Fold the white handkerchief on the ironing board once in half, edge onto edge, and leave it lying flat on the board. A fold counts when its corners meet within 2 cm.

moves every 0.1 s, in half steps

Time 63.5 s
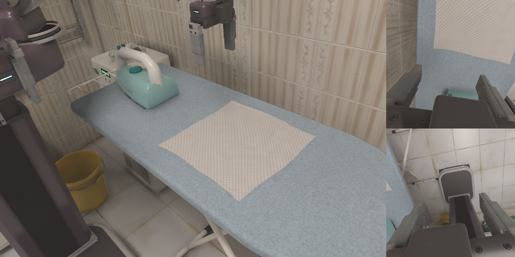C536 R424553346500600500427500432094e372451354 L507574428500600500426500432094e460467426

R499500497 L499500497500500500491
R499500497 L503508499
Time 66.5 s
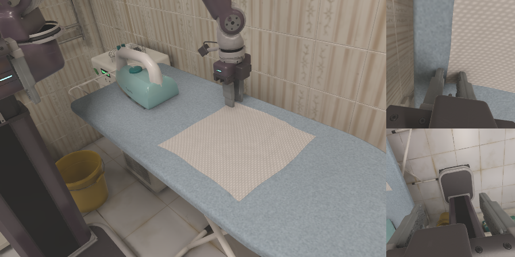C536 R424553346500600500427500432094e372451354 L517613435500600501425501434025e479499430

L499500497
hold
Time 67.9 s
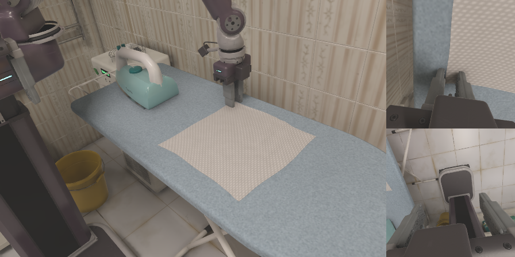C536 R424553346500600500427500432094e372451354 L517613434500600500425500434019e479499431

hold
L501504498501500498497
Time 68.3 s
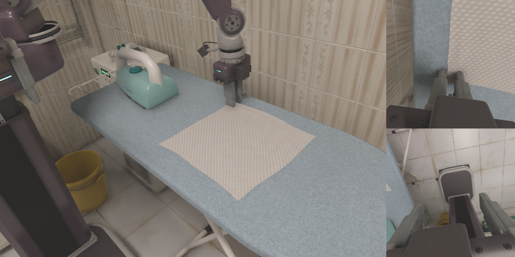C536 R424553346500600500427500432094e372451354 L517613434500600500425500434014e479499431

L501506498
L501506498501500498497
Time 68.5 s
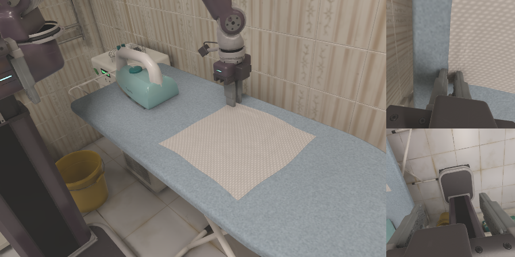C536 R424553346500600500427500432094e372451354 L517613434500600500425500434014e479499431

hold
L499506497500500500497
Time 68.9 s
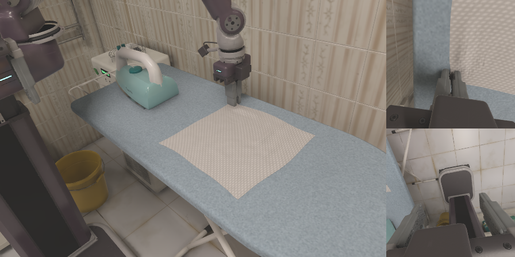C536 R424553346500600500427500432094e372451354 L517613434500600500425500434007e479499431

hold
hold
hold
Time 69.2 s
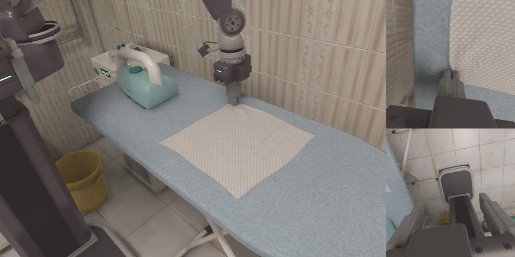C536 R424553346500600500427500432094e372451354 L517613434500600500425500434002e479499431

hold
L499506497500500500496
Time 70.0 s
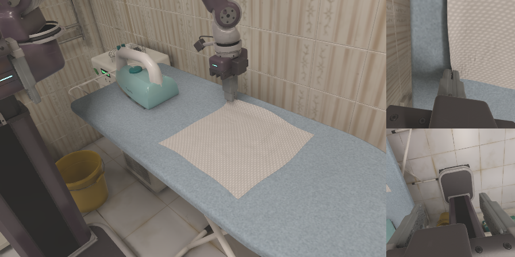C536 R424553346500600500427500432094e372451354 L514606432501600500425501434002e476493429

L462434464
L453434455
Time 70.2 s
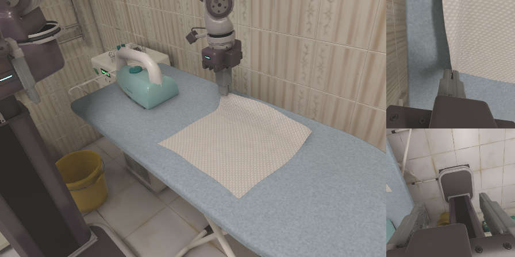C536 R424553346500600500427500432094e372451354 L510599428501600500425501434002e473486427

L446444450
L442456446
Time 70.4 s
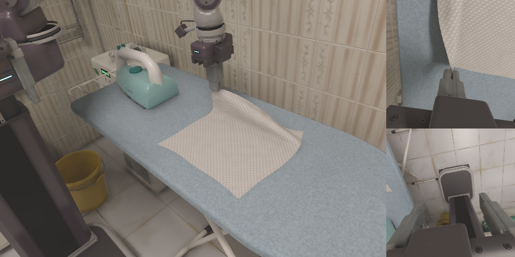C536 R424553346500600500427500432094e372451354 L504593423501600500425501433002e468479424

L437468441
L434480438
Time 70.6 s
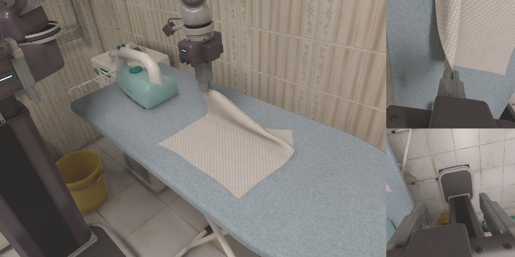C536 R424553346500600500427500432094e372451354 L497590416501600501425501434002e464474420

L432504437
L435526441
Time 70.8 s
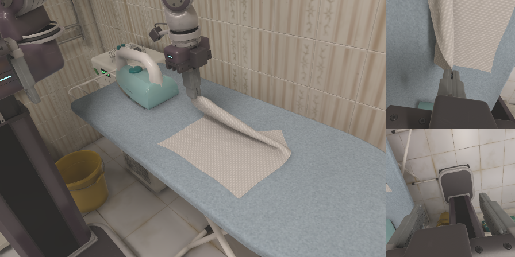C536 R424553346500600500427500432094e372451354 L490591410501600501425501434002e461472415

L444540449
L457546460
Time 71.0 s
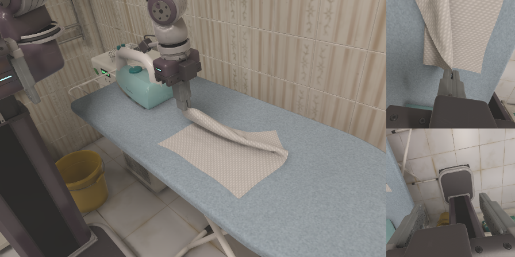C536 R424553346500600500427500432094e372451354 L484596405501600501425501434002e460473411

L472538471
L483524481
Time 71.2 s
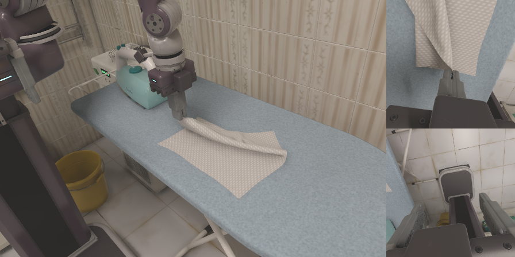C536 R424553346500600500427500432094e372451354 L481600402500600500425501434002e461476408

L491512491
L497504496
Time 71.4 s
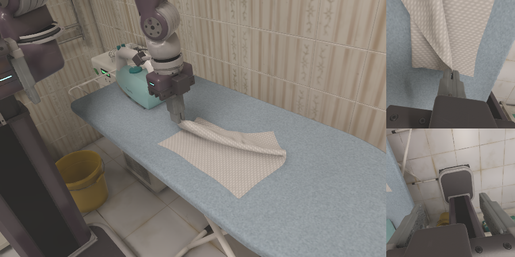C536 R424553346500600500427500432094e372451354 L481601402500600500425500434002e462477407

hold
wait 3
L502500496
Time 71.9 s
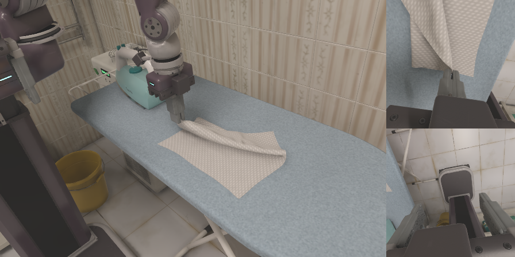C536 R424553346500600500427500432094e372451354 L481601402500600500425500434002e462477407

L503500495
hold
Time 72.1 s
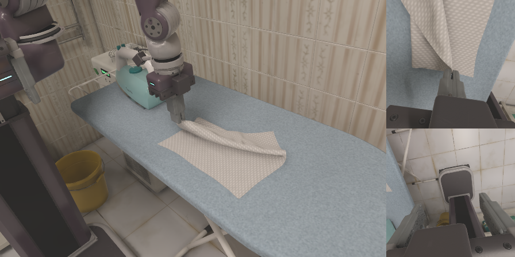C536 R424553346500600500427500432094e372451354 L481601402500600500425500434002e462477407

hold
L499502497
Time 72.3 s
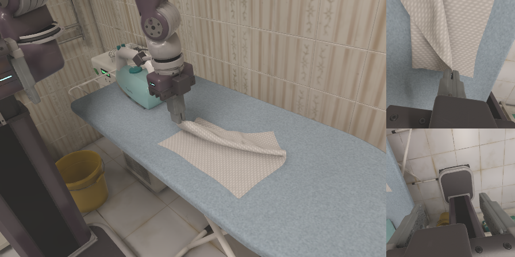C536 R424553346500600500427500432094e372451354 L481601401500600500425500434002e462477407

L494506495
L485512490
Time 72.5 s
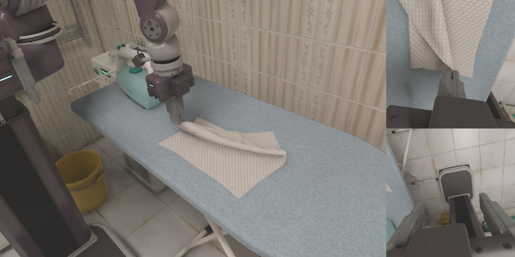C536 R424553346500600500427500432094e372451354 L480601401500600500425500434002e462478407

L475522484
L466532479
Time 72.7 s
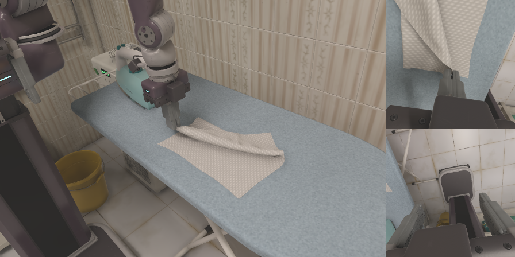C536 R424553346500600500427500432094e372451354 L477604399500600500425500434002e462479405

L462536478
L465534477
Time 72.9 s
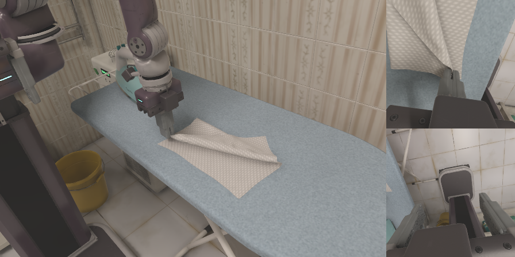C536 R424553346500600500427500432094e372451354 L473608397500600500425500434002e462482402

L472526480
L483518485
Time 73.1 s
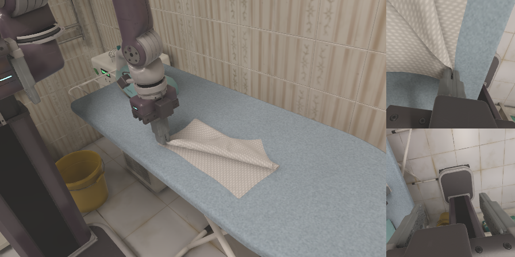C536 R424553346500600500427500432094e372451354 L470611395500600500425500434002e461485399

L490510493
L497504496500500500500
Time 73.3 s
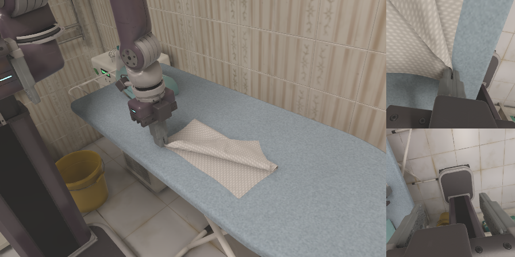C536 R424553346500600500427500432094e372451354 L469612395500600500425500434002e461486398

hold
L501500498
Re496498503 L501500498500500500523e511496496
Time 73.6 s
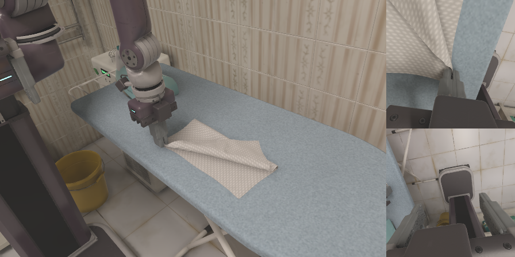C536 R424553346500600500427500432094e372451354 L469612395500600500425500434002e461486398

hold
hold
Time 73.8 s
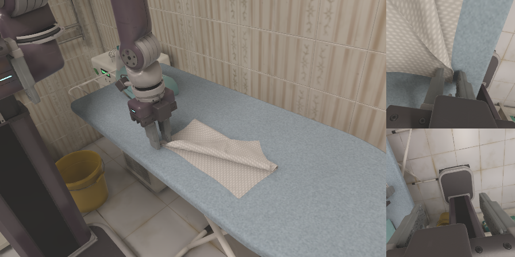C536 R424553346500600500427500432094e372451354 L469612395500600500425500434025e463486397

hold
L501498498
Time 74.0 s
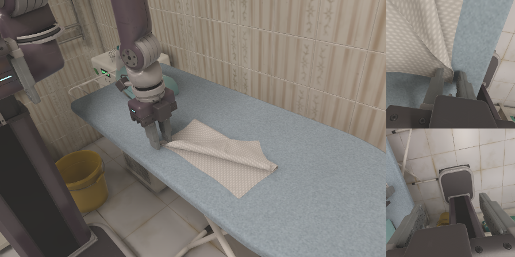C536 R424553346500600500427500432094e372451354 L469611395500600500425500434025e462486398

L501488498
L504476497502498501500
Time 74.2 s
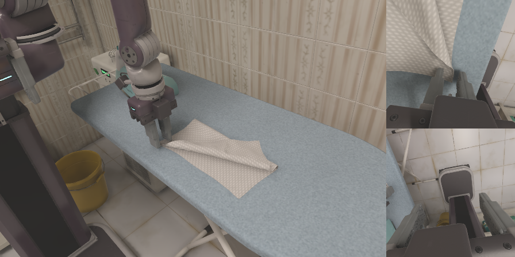C536 R424553346500600500427500432094e372451354 L470610395500600500425500433025e462484398

L512462497502492501500
L527450495500484500500
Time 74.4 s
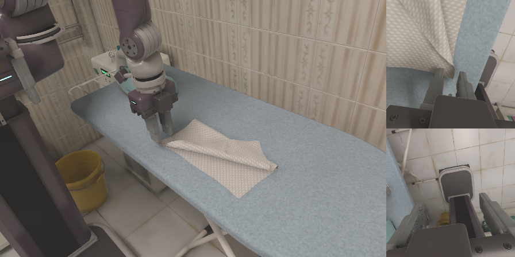C536 R424553346500600500427500432094e372451354 L471606395500600500427500432025e460481399

L545450493500474500500
L562460492501468503500
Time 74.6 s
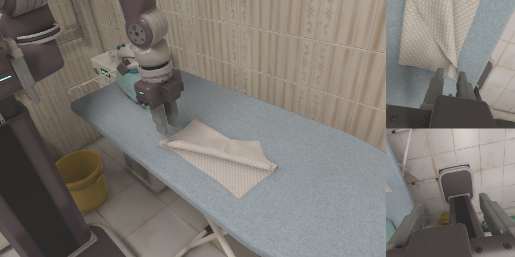C536 R424553346500600500427500432094e372451354 L477599394500600500436500423025e459476401

L571474490502466501500
L574488489500466500500
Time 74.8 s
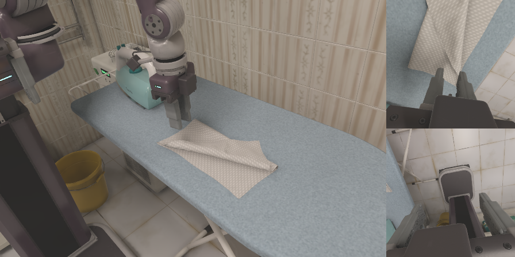C536 R424553346500600500427500432094e372451354 L485597393500600500447500415025e460476402

L573496490500466500500
L576500489500466500500
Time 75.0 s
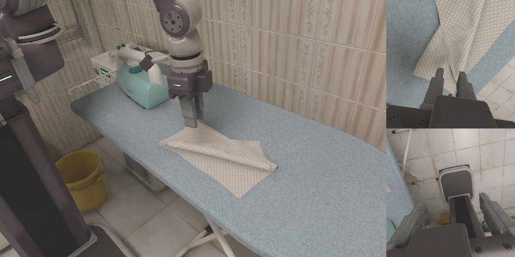C536 R424553346500600500427500432094e372451354 L493596392499600500459500409025e463478403

L576500489501466498500
L576502489501466498500
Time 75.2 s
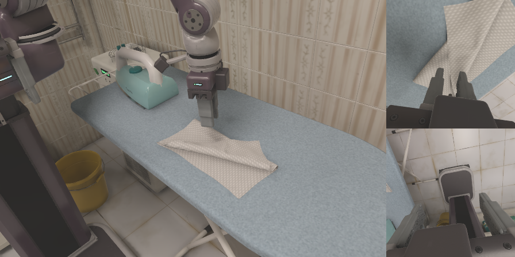C536 R424553346500600500427500432094e372451354 L502596392499600500471500404025e466481403

L577506488500466500500
L578512489500466500500
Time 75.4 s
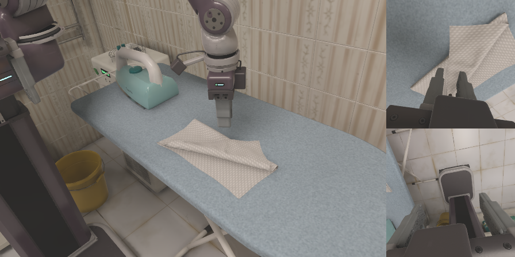C536 R424553346500600500427500432094e372451354 L510597390499600500484500401025e469485403

L576520489499470497500
L567526490499476497500
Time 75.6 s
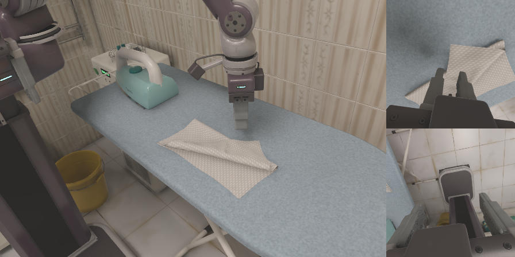C536 R424553346500600500427500432094e372451354 L517599390499600500493500400025e473491403

L548524492501482498500
L531516495501488498500
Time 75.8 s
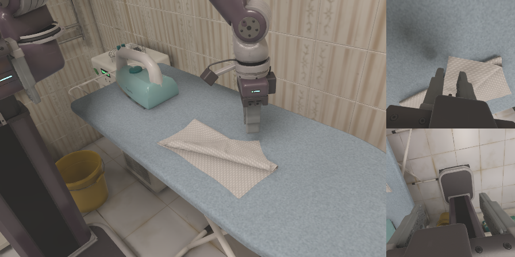C536 R424553346500600500427500432094e372451354 L523602389499600500501500400025e476496403

L515508496
hold
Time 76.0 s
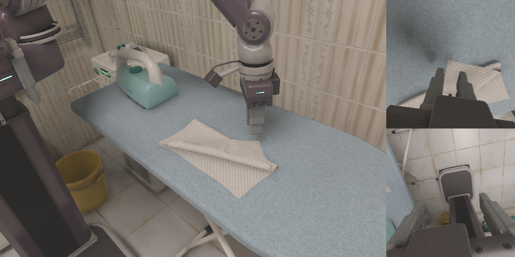C536 R424553346500600500427500432094e372451354 L524602389499600500503500400025e477498403

hold
hold
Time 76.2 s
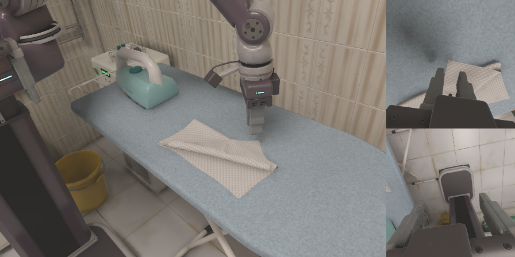C536 R424553346500600500427500432094e372451354 L524602389500600500502500400025e477498403

L499508497
L497520496
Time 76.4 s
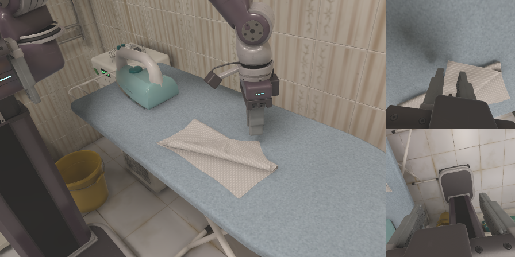C536 R424553346500600500427500432094e372451354 L524604389500600500502500400025e477499403

L495534496500498500500
L495540497
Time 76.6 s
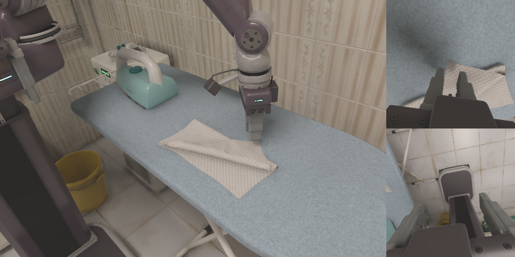C536 R424553346500600500427500432094e372451354 L524607389500600500503500400025e477501403

L496534498
L499524497
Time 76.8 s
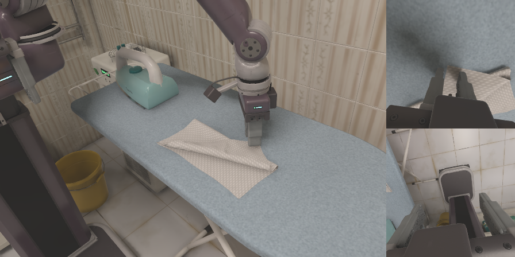C536 R424553346500600500427500432094e372451354 L523611389500600500503500400025e478504403

L499512497
hold
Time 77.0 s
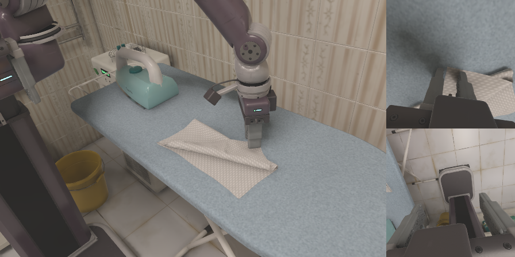C536 R424553346500600500427500432094e372451354 L523612389500600500503500400025e478505402

hold
L501502498
L501504498
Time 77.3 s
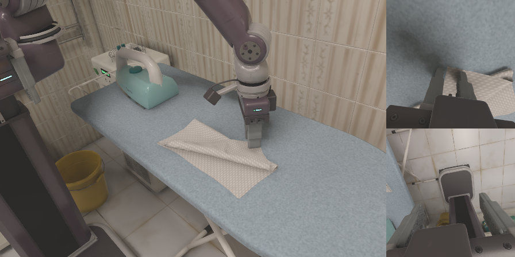C536 R424553346500600500427500432094e372451354 L523612389500600500503500400025e478505402

L499506497
L499506497
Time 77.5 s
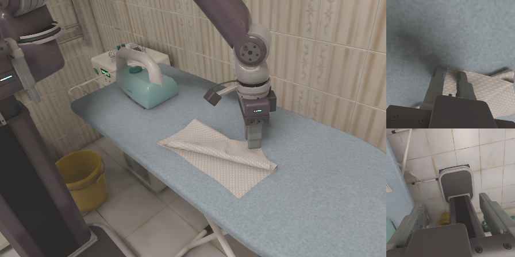C536 R424553346500600500427500432094e372451354 L523613389500600500503500400025e478506402

L501506498
L501508498
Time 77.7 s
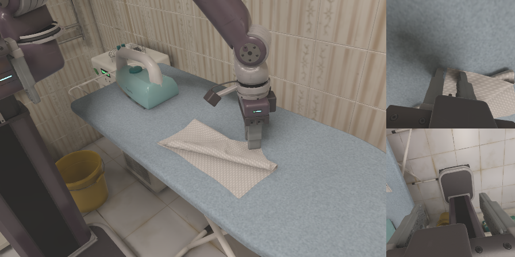C536 R424553346500600500427500432094e372451354 L523613389500600500503500400025e478506402

L499506497500500500497
L499506497500500500496
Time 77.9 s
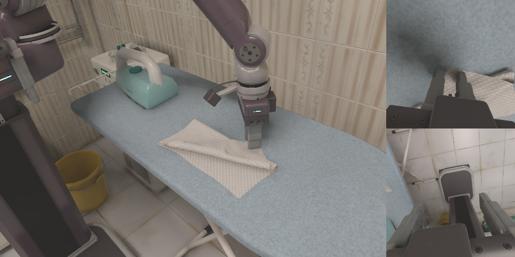C536 R424553346500600500427500432094e372451354 L523613389500600499503499400022e478506402

hold
L500506500503500499497
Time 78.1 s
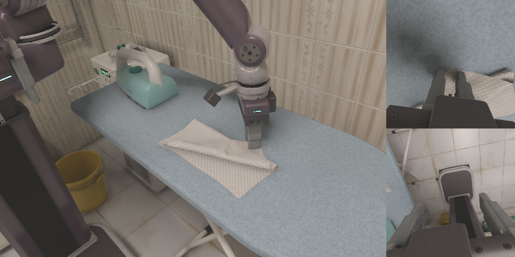C536 R424553346500600500427500432094e372451354 L523613389500600499503499400021e478506403

hold
L500508500502500501497
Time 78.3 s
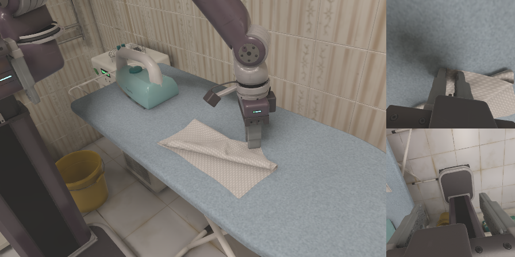C536 R424553346500600500427500432094e372451354 L523613389501600500503500400018e478506402

hold
L500506500500500500497
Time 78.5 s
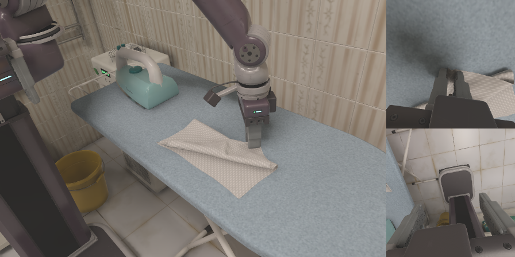C536 R424553346500600500427500432094e372451354 L523613389500600500503500400015e478506402

hold
L500508500502500501497
